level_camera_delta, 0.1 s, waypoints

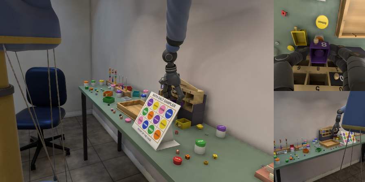R 225 322 1018, 20 97 12, -49 -1 87, 48, tips 0 -36 176, 15 35 178, -15 35 178. Base. Camera 442, 1 26 97, 100 -4 0

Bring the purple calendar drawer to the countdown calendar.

R501499500501500499486t500513497i500490497m500489498 B500500500
